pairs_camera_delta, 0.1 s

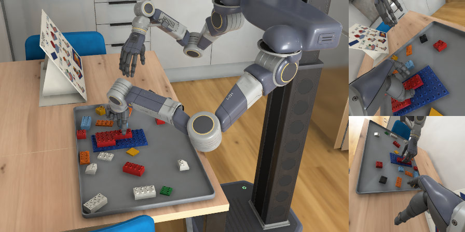R -151 -194 1713, -2 84 54, -36 50 -79, 96, tips 15 -12 123, 21 106 124, 4 106 125, -13 107 122, -28 104 102. L -186 38 1514, -2 84 54, 26 53 -81, 41, tips 15 -18 124, 23 -76 126, 6 -72 124, -10 -40 65, -21 -39 59. Base. Camera 907, 2 -84 -54

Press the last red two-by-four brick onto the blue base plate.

R: position x=+0 y=+0 z=+0 | L: position x=+0 y=+0 z=+0 grip=+19 thumb thumb_x=+0 thumb_y=+25 thumb_z=+0 index index_x=-5 index_y=-25 index_z=+0 middle middle_x=-1 middle_y=+28 middle_z=-38 ring ring_x=+0 ring_y=+0 ring_z=+0 little little_x=+0 little_y=-1 little_z=-1 | base forward=+0 left=+0 turn_left=+0.0
